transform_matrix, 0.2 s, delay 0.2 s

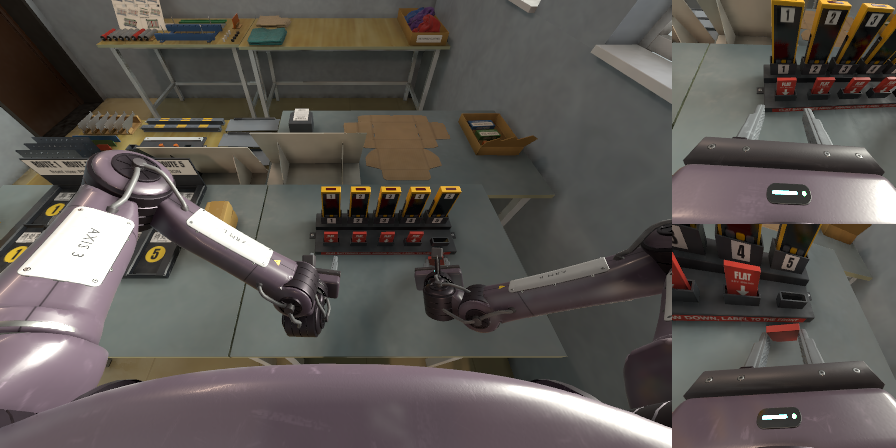R 452 -299 904, 73 -34 -59, -11 -91 39, 41. L 429 34 969, 85 -12 -51, -14 -99 0, 55. Base. Head 0 54. Camera 129 -1 1551, 58 0 -81, 0 -100 0
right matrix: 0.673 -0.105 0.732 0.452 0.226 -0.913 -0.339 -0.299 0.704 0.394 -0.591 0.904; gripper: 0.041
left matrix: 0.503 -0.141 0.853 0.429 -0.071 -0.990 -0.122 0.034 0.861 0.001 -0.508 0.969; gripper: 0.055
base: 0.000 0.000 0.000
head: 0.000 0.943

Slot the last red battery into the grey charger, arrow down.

right matrix: 0.625 -0.207 0.753 0.451 0.061 -0.948 -0.312 -0.300 0.778 0.241 -0.580 0.905; gripper: 0.001
left matrix: 0.502 -0.142 0.853 0.429 -0.071 -0.990 -0.123 0.034 0.862 0.001 -0.507 0.969
